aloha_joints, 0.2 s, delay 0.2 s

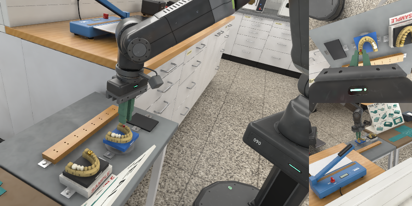R joints 20 50 73 0 56 48, 575 -257 80, 0 0 -100, 93 37 0, 12. Torso joints 410. Camera 826 195 429, -53 -69 -49, -83 53 14
[0.351, 0.873, 1.282, 0.004, 0.985, 0.843, 0.10, 0.410]

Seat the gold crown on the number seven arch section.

[0.351, 0.892, 1.285, 0.004, 0.963, 0.843, 0.00, 0.410]
